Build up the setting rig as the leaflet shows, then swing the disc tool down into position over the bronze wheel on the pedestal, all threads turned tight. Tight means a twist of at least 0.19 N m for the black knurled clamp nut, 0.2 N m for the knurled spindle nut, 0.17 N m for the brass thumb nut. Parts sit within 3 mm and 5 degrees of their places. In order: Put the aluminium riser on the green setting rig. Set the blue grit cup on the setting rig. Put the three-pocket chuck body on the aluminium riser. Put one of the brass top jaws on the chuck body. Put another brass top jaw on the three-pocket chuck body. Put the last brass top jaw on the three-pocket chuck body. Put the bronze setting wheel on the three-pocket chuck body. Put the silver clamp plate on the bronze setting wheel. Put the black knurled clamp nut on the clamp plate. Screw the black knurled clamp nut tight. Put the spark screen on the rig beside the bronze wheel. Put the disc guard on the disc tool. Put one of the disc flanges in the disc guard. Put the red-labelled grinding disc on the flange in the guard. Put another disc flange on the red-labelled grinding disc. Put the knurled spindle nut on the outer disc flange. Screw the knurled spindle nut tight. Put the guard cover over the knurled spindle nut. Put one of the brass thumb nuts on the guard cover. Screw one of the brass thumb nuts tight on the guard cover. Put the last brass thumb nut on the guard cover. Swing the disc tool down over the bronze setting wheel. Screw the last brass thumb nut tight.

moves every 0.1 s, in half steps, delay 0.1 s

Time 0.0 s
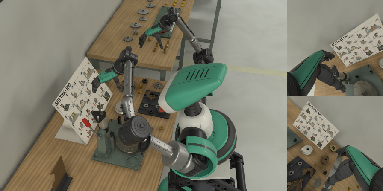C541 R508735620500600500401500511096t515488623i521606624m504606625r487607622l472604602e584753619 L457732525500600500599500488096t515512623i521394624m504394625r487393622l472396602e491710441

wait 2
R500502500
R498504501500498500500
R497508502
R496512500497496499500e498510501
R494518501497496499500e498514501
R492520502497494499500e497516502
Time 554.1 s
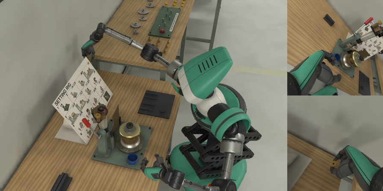C541 R414783658510596474404516521009t515530624i515564625m507545563r490542556l478541551e508769656 L509789468499530595585450517038t515480624i523427625m506427625r490460566l479461559e593817446

R557428467499462507500
R560436459499462505500
R559442450499464505500e521492516
R561448445496466505500e518498515
R563454441496470505500e519500517
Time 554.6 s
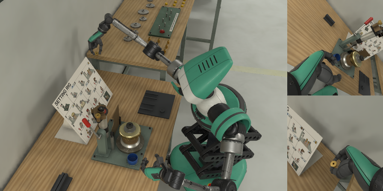C541 R429765648512597477401509485009t515530624i515564625m507545563r490542556l478541551e513767661 L509789468499530595585450517038t515480624i523427625m506427625r490460566l479461559e593816446

R565462436498470504500e515508514
R565466433498472504500
R566474430498472504500
R566480430498474504500
R565486428497474502500
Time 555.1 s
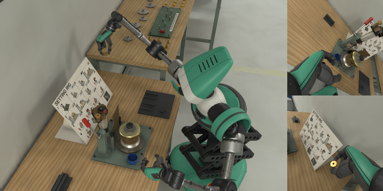C541 R444757634513597478407504463009t515530624i515564625m507545563r490542556l478541551e517769664 L509789468499530595585450517038t515480624i523427625m506427625r490460566l479461559e593816447

R563490432497476502500
R560496436497480502500
R546498451498486501500
R523500475
R505500493
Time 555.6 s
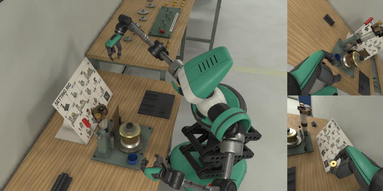C541 R458755618514597480415501447009t515530624i515564625m507545563r490542556l478541551e520771667 L509789468499530595585450517038t515480624i523427625m506427625r490460566l479461559e593816447

hold
hold
hold
hold
R503494501498498501500 L503492501
R505480501e503486501 L503478501e503480501
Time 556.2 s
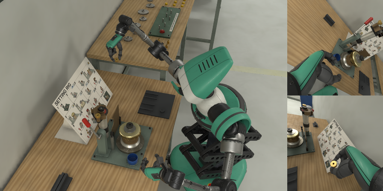C541 R459755617515597479416501446009t515530624i515564625m507545563r490542556l478541551e520771667 L509789468499530595585450517038t515480624i523427625m506426625r490460566l479461559e593816446

R506462503e505468501 L504462502499500503500e507458505
R506446503499500503500e507450501 L504446502e510438510
R505440501e503446498 L506440503e509432511
R503442501e501446495 L503440501e506432510
R499452498e503450498 L500450500e506438510
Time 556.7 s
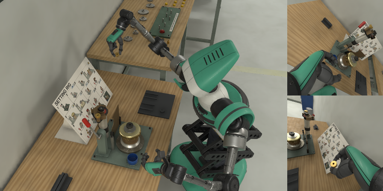C541 R460744618513597478416499445009t515530624i515564625m507545563r490542556l478541551e520763667 L510778468498530595586451517038t515480624i523427625m506427625r490460566l479461559e594806448

R497458499e507452501 L497458499e507442512
R500456500e506452499 L500458500e507442512
R500454500e506452499 L500458500e505442513
R500456500500502500500e505454497 L500458500e505444513
R497458499e502456496 L498458501e502444512
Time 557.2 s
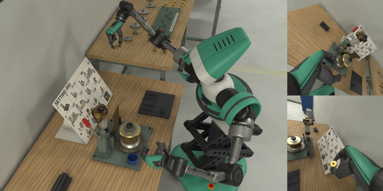C541 R460732618513597479416499445009t515530624i515564625m507545563r490542556l478541551e521750666 L509766468498530595586451517038t515480624i523427625m506427625r490460566l479461559e596790451

R497462499e501460495 L499462498e502446512
R496464498e501462493 L499466498e503448514
R496472498e505464497 L497474499499500498500e504450516
R496486498501500497500e500480496 L497486499501500497500e502468512
R497500499e497496495 L498500501
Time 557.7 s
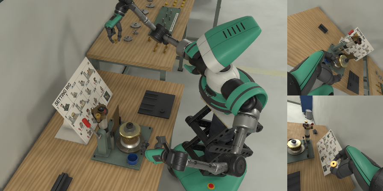C541 R459722617513597479416500446009t515530624i515564625m507545563r490542556l478541551e522738665 L509756468499530595585451517038t515480624i523427625m506426625r490460566l479461559e597775455

Re494506494
hold
hold
hold
hold
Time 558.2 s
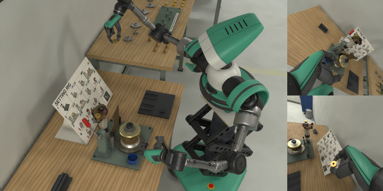C541 R459723617515597479416501446009t515530624i515564625m507545563r490542556l478541551e521739664 L508757468499530595585450517038t515480624i523427625m506426625r490460566l479461559e597775455

B503504497
B508512490
B514522482
B519531475
B524538469
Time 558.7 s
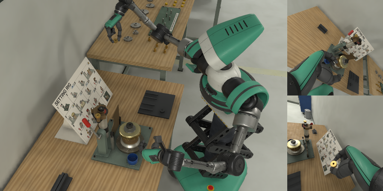C541 R459723617514597478415501448009t515530624i515564625m507545563r490542556l478541551e523739661 L505757467501530595585450515038t515480624i523427625m506427625r490460566l479461559e593775451

B529545463
B534551458
L499500498 B538555454
B540558451
B541560450
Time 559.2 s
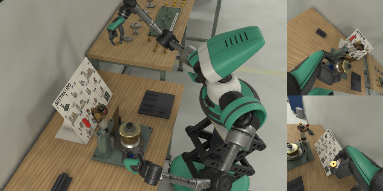C541 R462723609511597477408501460009t515530624i515564625m507545563r490542556l478541551e531739645 L488757454514530594587450503038t515480624i523427625m506427625r490460566l479461559e573775427

B541561449
B540560450
B538557452
B535553456
B532548461
